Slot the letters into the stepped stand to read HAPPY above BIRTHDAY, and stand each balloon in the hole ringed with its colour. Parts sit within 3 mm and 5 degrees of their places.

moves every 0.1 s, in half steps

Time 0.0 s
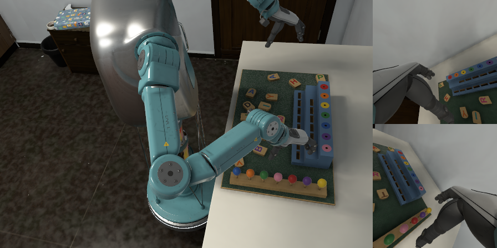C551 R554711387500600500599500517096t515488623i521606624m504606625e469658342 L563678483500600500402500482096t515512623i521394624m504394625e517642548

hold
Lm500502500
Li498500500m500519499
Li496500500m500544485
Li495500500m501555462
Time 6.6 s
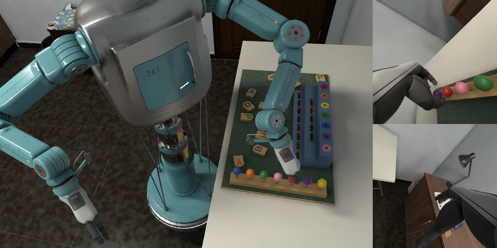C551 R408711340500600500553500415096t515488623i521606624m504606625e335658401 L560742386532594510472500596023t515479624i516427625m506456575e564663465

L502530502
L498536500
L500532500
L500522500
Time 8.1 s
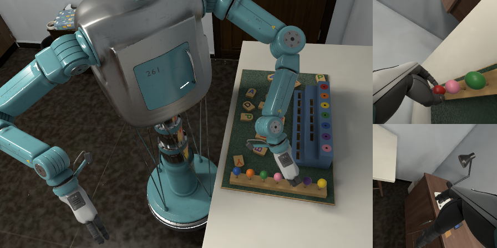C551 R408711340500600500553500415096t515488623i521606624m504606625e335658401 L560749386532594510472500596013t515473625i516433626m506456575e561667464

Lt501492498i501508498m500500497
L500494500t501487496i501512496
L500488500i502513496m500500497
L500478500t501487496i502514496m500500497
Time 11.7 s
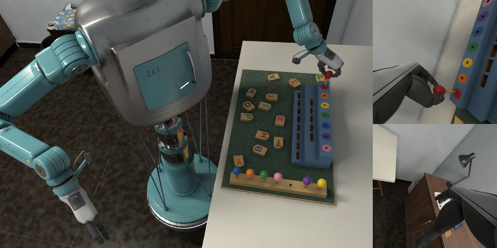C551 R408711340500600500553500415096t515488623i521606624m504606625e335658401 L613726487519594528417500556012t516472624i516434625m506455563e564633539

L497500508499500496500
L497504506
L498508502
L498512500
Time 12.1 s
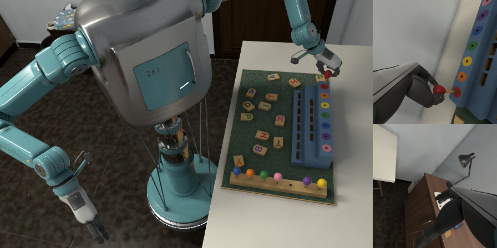C551 R408711340500600500553500415096t515488623i521606624m504606625e335658401 L612727488521594528417502556012t516472624i516434625m506455563e563633539

L500512500
L500512500
L500512500
L500512500
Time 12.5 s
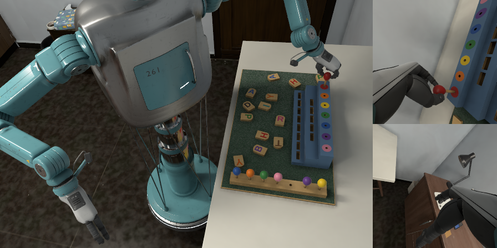C551 R408711340500600500553500415096t515488623i521606624m504606625e335658401 L612729488521594528417502556012t516472624i516434625m506455563e564634538

L500512500
L500512500
L500512500
L498512500
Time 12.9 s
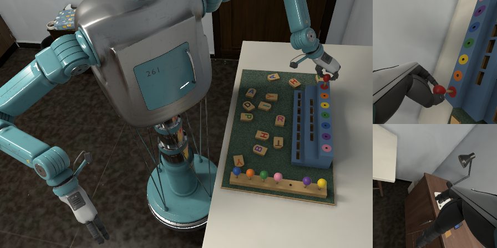C551 R408711340500600500553500415096t515488623i521606624m504606625e335658401 L613732488521594528417502556012t516472624i516434625m506455563e565635537

hold
L500502500
hold
hold
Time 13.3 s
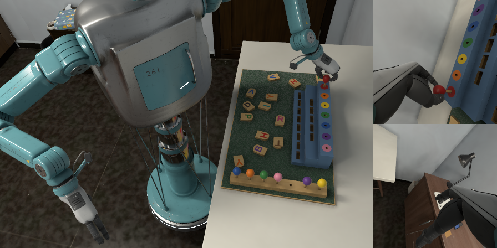C551 R408711340500600500553500415096t515488623i521606624m504606625e335658401 L612733488521594528417502556012t516472624i516434625m506455563e565636537

L500502500t501489497i501511497
Lt500495499i500505499
L500502500t500501500i500499500
L500498500t500501500
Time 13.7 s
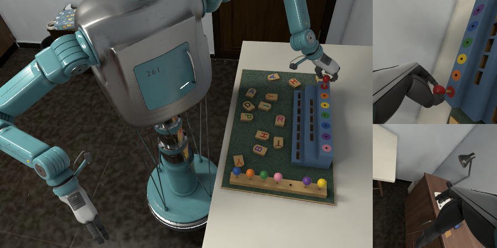C551 R408711340500600500553500415096t515488623i521606624m504606625e335658401 L612733488521594528417502556014t515473624i516433625m506455563e565636536

L500480500t500502500i500498500
L497462496t500502500i500498500
L473456474500508500500t500505500i500496500m500500501
L448462449502518500500m500501505
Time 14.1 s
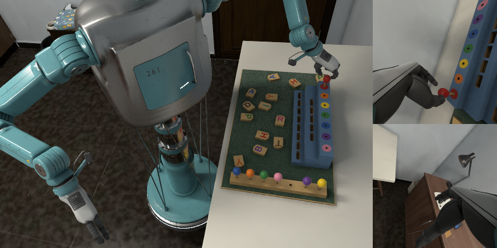C551 R408711340500600500553500415096t515488623i521606624m504606625e335658401 L609726484522594527419502559019t515477624i516429625m506455563e564633539

L429478426502522500500i500497500m500500506
L418492415500522502500m500500506
L413502410500520502500m500500506
L413506410500520500500m500501505
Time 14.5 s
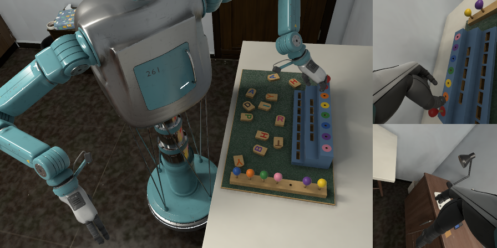C551 R408711340500600500553500415096t515488623i521606624m504606625e335658401 L593724467525594524429501570022t515479624i516427625m506456572e567636534

L413510410500518500500
L415510410500518500500e528542425
L415512412500516502500m500500501e526540413
L415510412500516500500e521542404
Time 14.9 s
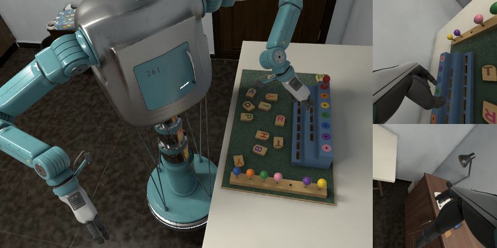C551 R408711340500600500553500415096t515488623i521606624m504606625e335658401 L575727448528594521438501578022t515479624i516427625m506457574e572645519

L413514412500516500500e513546399
L413516412500518502500
L415516412500518502500
L415516412500516500500
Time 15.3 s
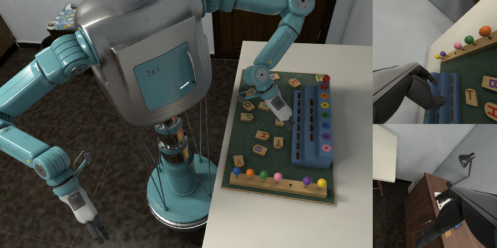C551 R408711340500600500553500415096t515488623i521606624m504606625e335658401 L558730429530594517448501586022t515479624i516427625m506457574e574655498

L415518410500516500500e476542390
L413520412500518500500e468536391
L415520412500518500500
L416522414500518502500
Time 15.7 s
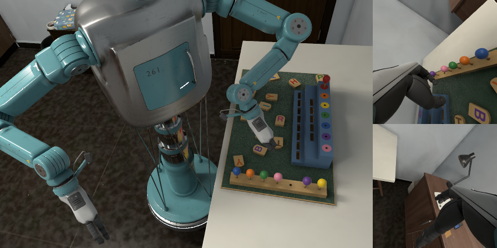C551 R408711340500600500553500415096t515488623i521606624m504606625e335658401 L540734410532594514459500591022t515479624i516427625m506457574e568663476

L418524417500518502500
L423526423500518502500e447524425
L439528440500516500500e455518442
L459526456498510500500e467514461
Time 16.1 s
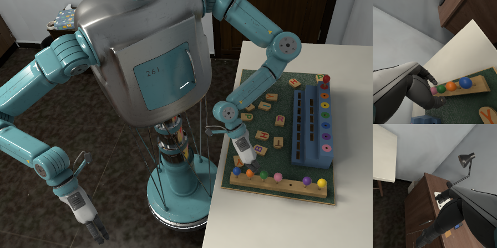C551 R408711340500600500553500415096t515488623i521606624m504606625e335658401 L526739396533594511470500595022t515479624i516427625m506457574e557669460

L481518479
L495504493498502502500
hold
hold
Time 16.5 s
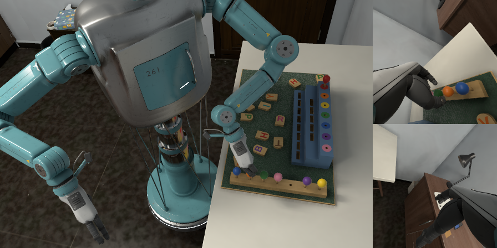C551 R408711340500600500553500415096t515488623i521606624m504606625e335658401 L525741394533594509471500596022t515479624i516427625m506457574e555670458

hold
L502518500
L502536500502500498500
L502542502
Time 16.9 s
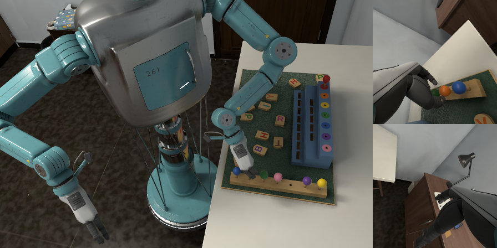C551 R408711340500600500553500415096t515488623i521606624m504606625e335658401 L525745394533594510471500596022t515479624i516427625m506457574e554672458

L502534502
L500522500
hold
hold
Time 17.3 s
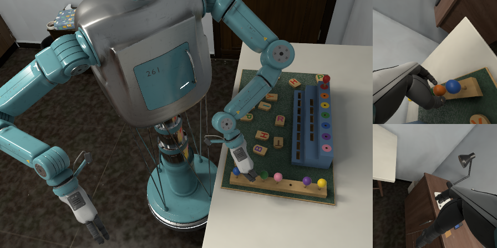C551 R408711340500600500553500415096t515488623i521606624m504606625e335658401 L525749394533594510471500596022t515479624i516427625m506457574e552674458

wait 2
Lt500496500i500505500
L500502500
Lt500496500i500505500
Lt500496500i500505500
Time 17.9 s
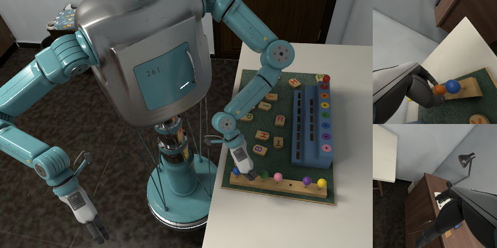C551 R408711340500600500553500415096t515488623i521606624m504606625e335658401 L525749394533594510471500596016t515475624i516432626m506457574e552674458

Li500505500
Lt500501500i500501500
Lt500496499i500505498m500500499
Lt501491498i501509497m500500497
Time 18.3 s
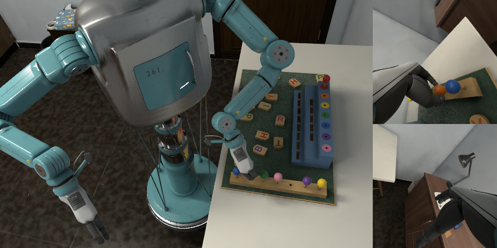C551 R408711340500600500553500415096t515488623i521606624m504606625e335658401 L525749394533594510471500596014t515475624i516434625m506457574e552674458

L502494500t501487497i501512497
L502486500t501487497m500500497
L500478500t501487497m500500497
L500472500i502512497m500500497
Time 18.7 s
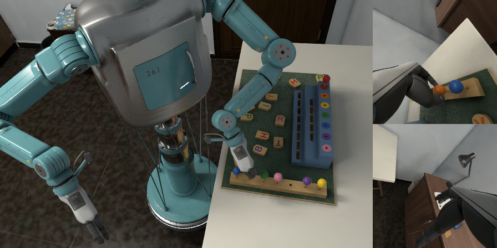C551 R408711340500600500553500415096t515488623i521606624m504606625e335658401 L525746394533594510471500596012t516473624i515435625m507456570e553673458

L500462500m500500497e512478498
L505454505m500500497e518472500
L529450526500496500500e535470523
L556454552500490500500m500500497e552470551
